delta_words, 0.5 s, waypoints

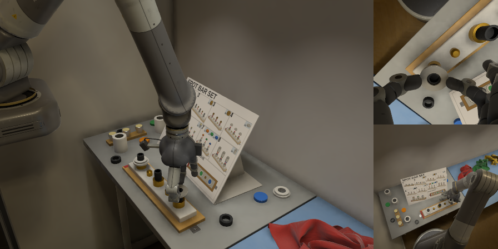R -33 577 750, -1 100 0, 19 0 98, 41, tips 0 -36 159, 30 95 176, 0 28 160, -30 94 177. Camera 664, -1 45 90, 100 2 0

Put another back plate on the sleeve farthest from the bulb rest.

R down 12 near 1 tipaway 0 close 15t500505498i500500500m500492497r500500500
